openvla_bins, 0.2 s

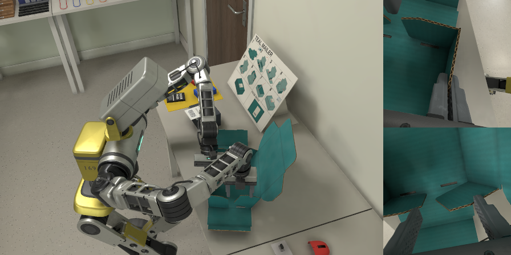R 173 237 1351, 7 74 67, 99 1 -11, 70. L 67 216 1441, 1 99 17, -99 -1 11, 2. Base. Camera 1187, -6 -74 -67

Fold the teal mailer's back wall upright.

111 130 132 128 129 127 153 128 128 128 128 128 128 0 128 128 128
